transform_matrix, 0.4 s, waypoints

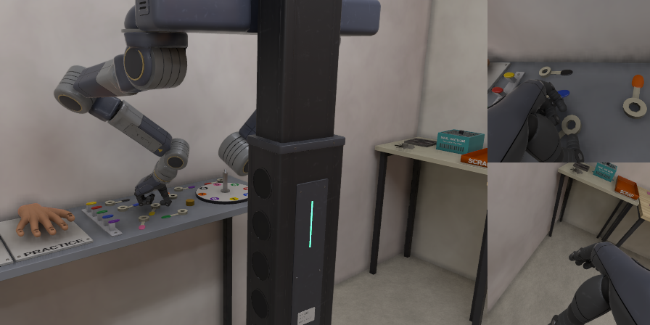R 304 -438 833, 34 4 -94, 13 -99 0, 96, tips 15 -12 123, 21 106 124, 4 106 125, -13 107 122, -28 104 102. L 447 87 731, 22 -24 -95, -74 -67 0, 22, tips 16 -21 106, 17 -73 108, 6 -44 74, -10 -40 66, -22 -39 60. Base. Camera -789 551 1213, 81 -52 -26, -54 -84 1
right matrix: 0.932 0.130 0.339 0.304 0.123 -0.991 0.042 -0.438 0.341 0.003 -0.940 0.833; gripper: 0.096; thumb: 0.015 -0.012 0.123; index: 0.021 0.106 0.124; middle: 0.004 0.106 0.125; ring: -0.013 0.107 0.122; little: -0.028 0.104 0.102
left matrix: 0.638 -0.739 0.217 0.447 -0.700 -0.674 -0.236 0.087 0.321 -0.001 -0.947 0.731; gripper: 0.022; thumb: 0.016 -0.021 0.106; index: 0.017 -0.073 0.108; middle: 0.006 -0.044 0.074; ring: -0.010 -0.040 0.066; little: -0.022 -0.039 0.060
base: 0.000 0.000 0.000

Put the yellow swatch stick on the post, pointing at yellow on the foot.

right matrix: 0.932 0.130 0.339 0.304 0.124 -0.991 0.042 -0.438 0.341 0.003 -0.940 0.833
left matrix: 0.638 -0.739 0.217 0.447 -0.700 -0.674 -0.236 0.086 0.321 -0.001 -0.947 0.720; gripper: 0.016; thumb: 0.017 -0.024 0.106; index: 0.017 -0.065 0.108; little: -0.021 -0.040 0.060
